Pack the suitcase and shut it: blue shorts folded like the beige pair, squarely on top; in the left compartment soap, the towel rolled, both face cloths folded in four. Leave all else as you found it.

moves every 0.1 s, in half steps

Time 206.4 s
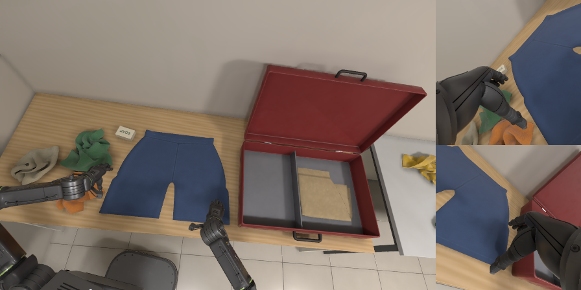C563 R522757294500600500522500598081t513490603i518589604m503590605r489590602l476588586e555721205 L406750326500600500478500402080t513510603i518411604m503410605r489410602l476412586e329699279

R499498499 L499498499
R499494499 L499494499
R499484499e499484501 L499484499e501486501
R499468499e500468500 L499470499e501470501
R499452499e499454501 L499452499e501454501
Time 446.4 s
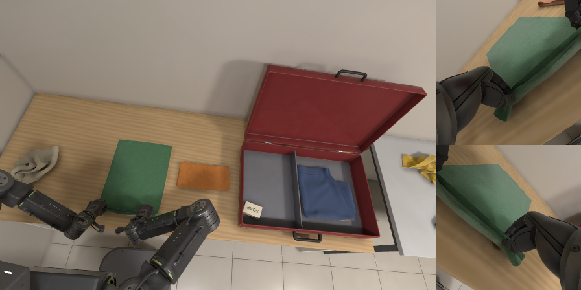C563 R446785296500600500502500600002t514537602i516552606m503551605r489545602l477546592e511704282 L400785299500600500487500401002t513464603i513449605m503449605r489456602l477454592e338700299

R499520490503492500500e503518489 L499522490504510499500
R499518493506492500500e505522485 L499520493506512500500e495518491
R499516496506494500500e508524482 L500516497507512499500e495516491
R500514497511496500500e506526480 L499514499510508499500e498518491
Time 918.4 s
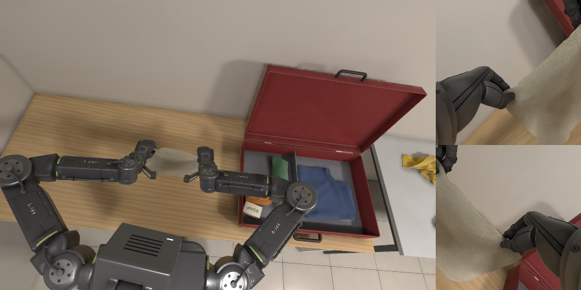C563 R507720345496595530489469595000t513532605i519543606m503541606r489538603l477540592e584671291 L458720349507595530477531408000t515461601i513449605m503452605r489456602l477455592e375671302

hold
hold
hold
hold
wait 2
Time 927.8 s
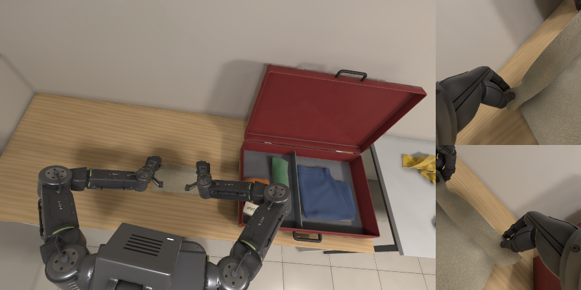C563 R507768348497597525489474596000t513532605i519543606m502541606r489538603l477540592e576697296 L457774354505597525477525406000t516461602i513449605m503452605r489456602l477455592e384702305

R499516457510500502500 L497510467510500496500
R497516459508500500500 L497510470509500498500
R499520463508500500500 L497512473509500498500
R499522466508500500500e499522493 L500514476507500499500
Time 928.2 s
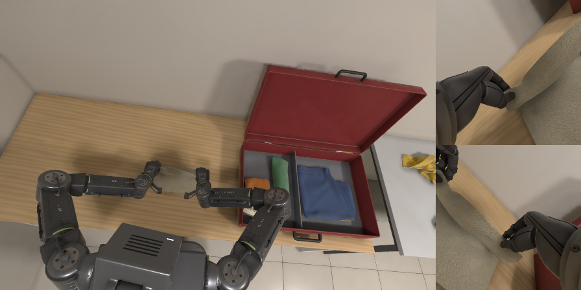C563 R507770342497595530490470595000t513533605i519543606m502541606r489538603l477540592e578702293 L457776349507595530478530407000t516461602i513449606m503452605r489456602l477455592e382706302

R498522472508500500500 L499514479507500499500
R498522474508500500500 L499516482507500499500
R498522474507500502500 L498516483509500498500
R498524474507500502500 L498516483509500498500
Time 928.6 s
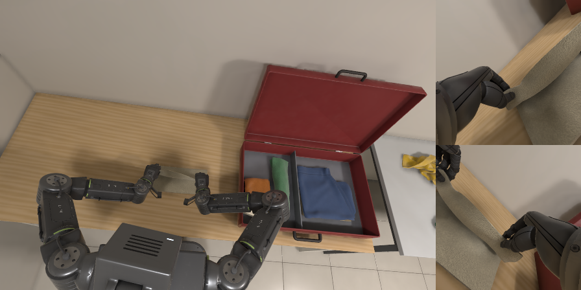C563 R507774338496594535490465593000t513533605i519543606m502541606r489538603l477540592e577705292 L457779346508594533478534409000t516461602i513449606m503452605r489456602l477455592e382709300

R500524476507500502500 L499516484509500498500e503514494
R500524476508500500500e499532484 L501516483507500499500
R500524476508500500500e501536480 L499516484507500499500
R498524477507500502500e501538477 L499516484507500499500
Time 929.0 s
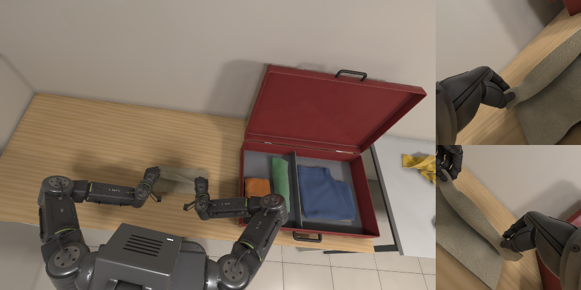C563 R506778334496592538490461592000t513533605i519543606m502541606r489538603l477540592e577710290 L457781344509592537479538410000t516461602i513449606m503452605r489456602l477455592e382712299

R498516483 L499512487
R499508490503500500500
hold
hold
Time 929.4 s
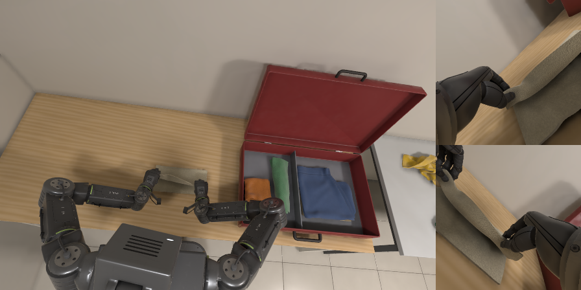C563 R506780332495591540490460591000t513533605i519543606m502541606r489538603l477540592e577713288 L457783343510591539479540411000t516461602i513449606m503452605r489456602l477455592e383713299

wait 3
L499498499
R500500500 L497498500
hold
hold
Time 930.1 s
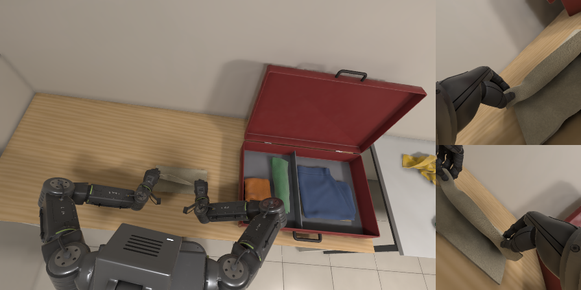C563 R506781333496591540490459591000t513533605i519543606m502541606r489538603l477540592e577713288 L456783343510591539479540411000t516461602i513449606m503452605r489456602l477455592e382713298

hold
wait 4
R499504496 L500504494
R499510493503500500500e500516489 L500508494503500500500
R499516490e502524482 L500512492
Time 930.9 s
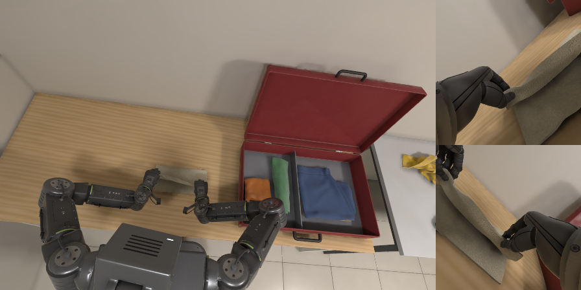C563 R506781332496591541490459591000t513533605i519543606m502541606r489538603l477540592e577714287 L456783343509591540479541411000t516461602i513449606m503452605r489456602l477455592e382714298

R500518489e502526479 L500512492
R499518487503500500500 L499512490503500500500
R499518487 L499512490
R499516487504500502500 L498512491504500499500
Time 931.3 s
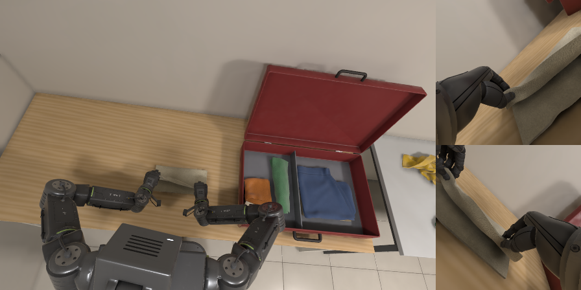C563 R506784331496591542490458590000t513533605i519543606m502541606r489538603l477540592e577718284 L456786342509591541479542412000t516461601i513449606m503452605r489456602l477455592e383715298

R500518489e499520484 L498514491
R500518489e501524480 L500514492
R500516489503500500500e499524479 L500512492
R500512492
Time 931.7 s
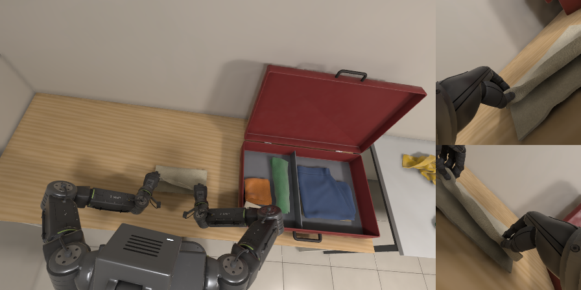C563 R506787329495590543490457590000t513533605i519543606m502541606r489538603l477540592e577722282 L456788341510590542479543412000t516461601i513449606m503452605r489456602l477455592e383717297

hold
hold
L500500497
hold
hold
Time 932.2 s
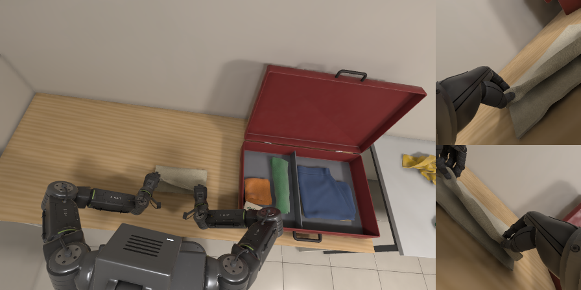C563 R506788329495590544490456589000t513533605i519543606m502541606r489538603l477540592e576723281 L456788340510590542479543412000t516461601i513448606m503452605r489456602l477455592e384717297

Rt504531484i497481491m503492495r500501500l499501500 Lt501482490i503519493m501507497r500499500l500499500
R500498497t502515493i499496498m502501498r499509501l499506500 Lt499495497i503511496m500501499r500494501l499494501
Rt500496498i499508499m501512499r499515500l499515501 Lt497511502i503500499m500494500r500490500l500490500
Rt499489500i499512500m499516501r499517501l500517500 Lt496517503i503495499m500492500r500488500l500489500
